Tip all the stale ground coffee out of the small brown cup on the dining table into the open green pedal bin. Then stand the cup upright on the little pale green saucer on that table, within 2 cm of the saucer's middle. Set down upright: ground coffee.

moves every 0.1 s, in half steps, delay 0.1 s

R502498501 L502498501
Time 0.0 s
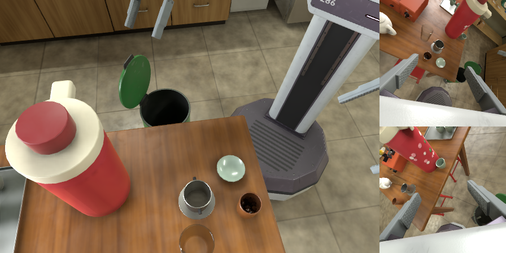C559 R471617384465567435430527566104e505538486 L566593297425566495472474592104e674556279

R507508494497496503500
R511524481491490507495
R522542463486482510500
R530552449484476513496
R541558436484470513500
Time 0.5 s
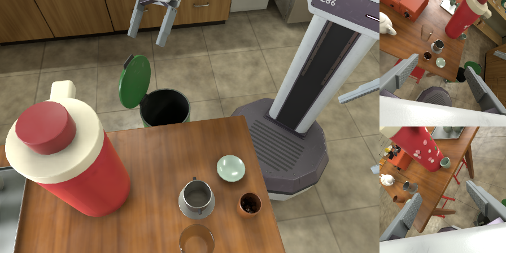C559 R475624378468560426422527556096e500549486 L566593297425566495472474592104e674556279

R551560425486468514500
R561556418493470514500
R566550414497470514496 L504500501
R569542413502472511500
R570538411507472511500
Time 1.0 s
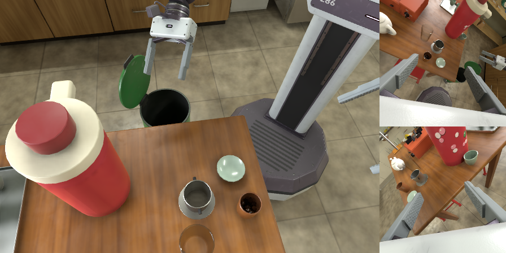C559 R488637358482553417408520533091e486572474 L566593297425566495471475592104e674556279

R572530411510474512500
R573526412510476512500
R575524413511480511500
R577520415511484511497e471570372
R576516417510488508500
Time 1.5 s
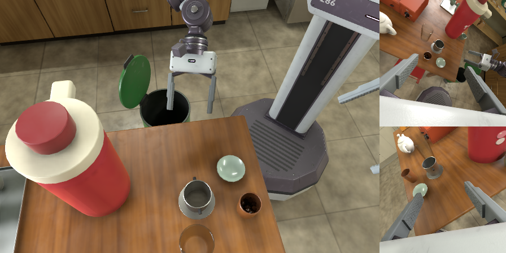C559 R505644337492559419402510516091e478593450 L566593297425566495471475592104e674556279

R580512419508490507500
R581508419508494507500
R583502422506500507500
R584498423506504507500
R583498426505506504500
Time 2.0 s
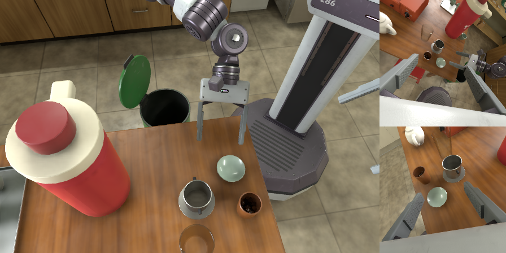C559 R522646319492562422401504513088e477601420 L566593297425566495471475592104e674556279

R573496429502508505500
R562502436503510503500e565442321
R550508442503508503500e563444361
R537516448504506501500e551466410
R520520458504504501500
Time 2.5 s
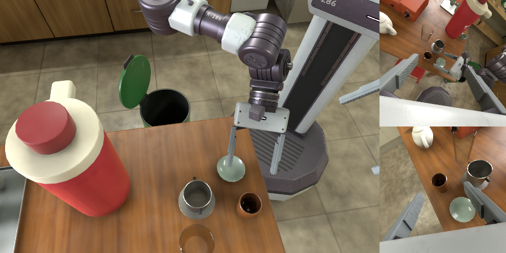C559 R538647301486564424402500519088e490590373 L567593297425566495472474592104e675556279

R509520469
R502516484500502500500
hold
hold
hold
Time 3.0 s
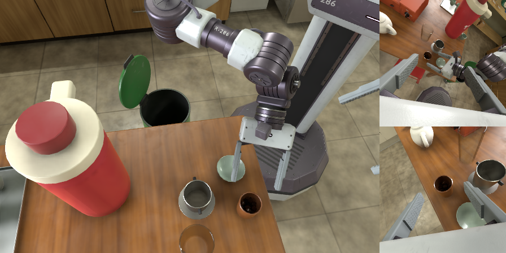C559 R539651296484564425402500520088e493592371 L566593297425566495472474592104e675556279

hold
R501498503
R502496505
hold
R502494505
hold
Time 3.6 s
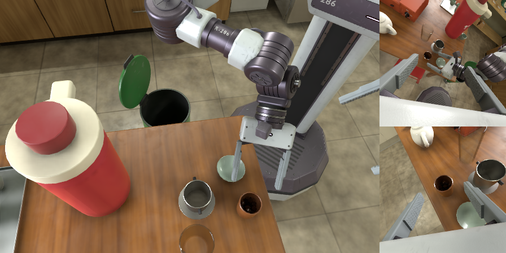C559 R539650296484564425402500520088e493592371 L567593297425566495472474592104e675556279

hold
hold
R497514490
R494532476
R490546464
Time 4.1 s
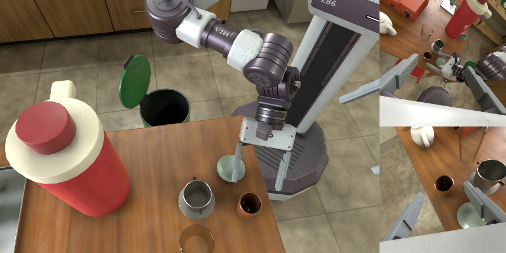C559 R539653294484564425402500520088e492594372 L567593297425566495472474592104e675556279

R489546460
R491544462
R491538467
R495530474
R496522482
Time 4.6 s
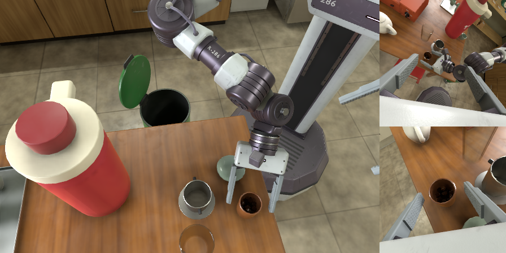C559 R537664285484564425402500521088e493598373 L567593297425566495472474592104e675556279

R499512491
R498504499500498500500
R499498502
R499496502500500500460
R499498502498500499460
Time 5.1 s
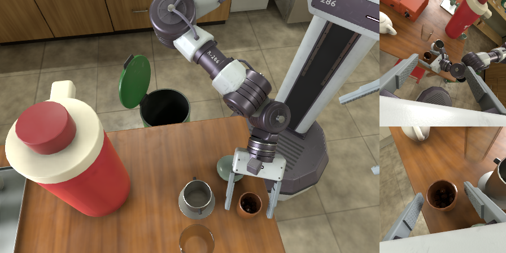C559 R537665284485564425402500520087e494598372 L567593297425566495472474592104e675556279

R499498502500500500460
R499498504500500500460
R501496503500500500460
hold
hold
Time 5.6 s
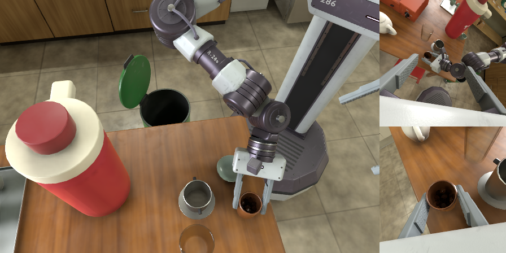C559 R537665284485564425402500520049e494598372 L567593297425566495472474592104e675556279

hold
hold
hold
R496472509
R492444521500498500500
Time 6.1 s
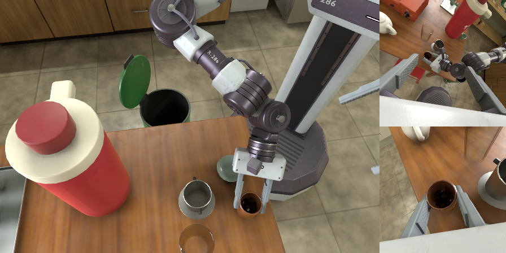C559 R537664284485565425402500520049e493598373 L567593297425566495472474592104e675556279

R478424543500496500500
R466430568500492500500
R454444589500490500500e434458584
R449462603500488500500e433468611
R446478610500488500500e436482636
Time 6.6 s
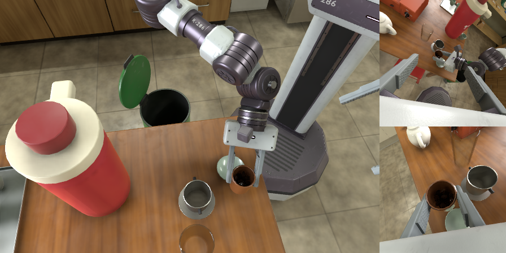C559 R529650300490565424401500513049e481590388 L566593297425566496472474592104e675556279

R445488612500488500500e448498656
R445498612500488500500e461504667
R445504612500488500500e475504674
R445514612499490502500e492500670
R447520608501492503500e506494656
